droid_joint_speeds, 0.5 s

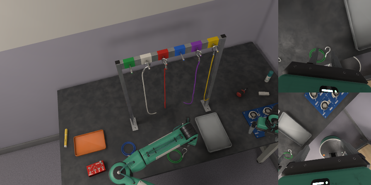R joints 110 6 -89 78 -71 97 -107, 573 74 225, 0 0 -100, 0 -100 0, 110. L joints 115 81 -108 123 88 -92 -136, 460 433 86, 10 9 -99, 6 -99 -8, 41. Torso joints 446. Camera -51 358 1365, 48 28 -83, 37 -92 -10

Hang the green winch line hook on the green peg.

[0.00, 0.00, 0.00, 0.00, 0.00, 0.00, 0.00, 0.00, -0.21, -0.06, -0.07, -0.08, 0.05, 0.17, -0.10, 0.63, -0.001]
